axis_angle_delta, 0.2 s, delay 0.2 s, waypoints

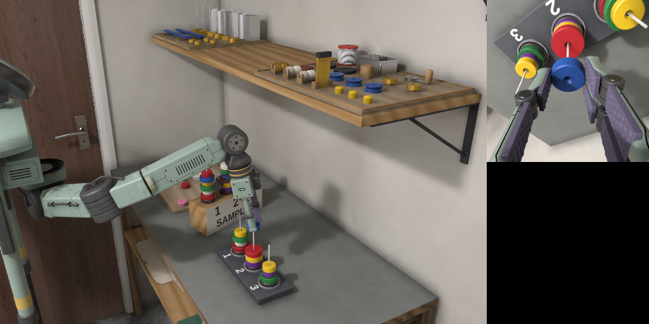R 721 -430 173, 17 -12 -98, 54 84 -1, 34. Base. Camera 206 -1404 822, 41 82 -39, 89 -45 -2

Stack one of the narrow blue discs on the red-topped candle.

position: 0.0 0.0 -4.4; rotation: 0.25 -0.02 0.97 0.5; gripper: 0.1
base: 0.0 0.0 0.0
